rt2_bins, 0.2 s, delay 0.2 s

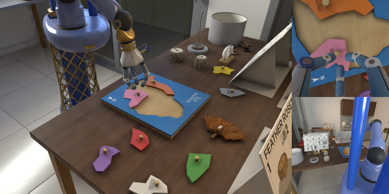R 626 116 81, 19 12 -97, 96 -22 16, 23, tips 0 -19 146, 17 9 146, -17 9 147. Base. Camera 1369 -220 602, -73 36 -58, 45 89 0

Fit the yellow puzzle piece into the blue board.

0 128 128 133 128 128 128 214 128 128 128 128 128 128 128 128 128 128 128 128
